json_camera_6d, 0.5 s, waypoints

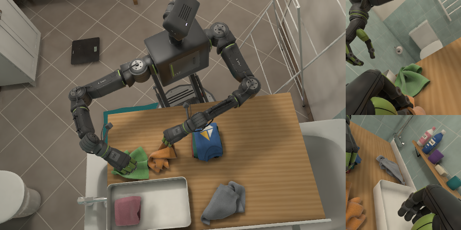R -195 223 1240, 30 46 84, 83 31 -46, 30, tips 15 24 125, 21 69 125, 4 69 125, -13 70 122, -28 72 109. L -28 124 1363, -25 47 84, 91 -19 38, 0, tips 16 -40 124, 22 -51 126, 3 -48 125, -13 -47 122, -27 -49 109. Base. Camera 2248, -11 -37 -92
{"right": {"position": [-0.195, 0.223, 1.240], "rotation": [0.470, -0.835, 0.288, 0.831, 0.307, -0.464], "gripper": 0.030, "thumb": [0.015, 0.024, 0.125], "index": [0.021, 0.069, 0.125], "middle": [0.004, 0.069, 0.125], "ring": [-0.013, 0.070, 0.122], "little": [-0.028, 0.072, 0.109]}, "left": {"position": [-0.028, 0.124, 1.363], "rotation": [-0.341, -0.859, 0.381, 0.906, -0.193, 0.377], "gripper": 0.000, "thumb": [0.016, -0.040, 0.124], "index": [0.022, -0.051, 0.126], "middle": [0.003, -0.048, 0.125], "ring": [-0.013, -0.047, 0.122], "little": [-0.027, -0.049, 0.109]}, "base": [0.000, 0.000, 0.000]}

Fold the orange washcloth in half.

{"right": {"position": [-0.195, 0.222, 1.240], "rotation": [0.470, -0.834, 0.288, 0.831, 0.307, -0.464], "gripper": 0.032, "thumb": [0.015, 0.023, 0.125], "index": [0.021, 0.070, 0.125], "middle": [0.004, 0.070, 0.125], "ring": [-0.013, 0.071, 0.122], "little": [-0.028, 0.072, 0.109]}, "left": {"position": [-0.036, 0.097, 1.289], "rotation": [-0.367, -0.847, 0.385, 0.887, -0.195, 0.418], "gripper": 0.000, "thumb": [0.021, -0.078, 0.103], "index": [0.018, -0.027, 0.114], "middle": [0.006, -0.037, 0.118], "ring": [-0.013, -0.047, 0.122], "little": [-0.027, -0.049, 0.109]}, "base": [0.000, 0.000, 0.000]}
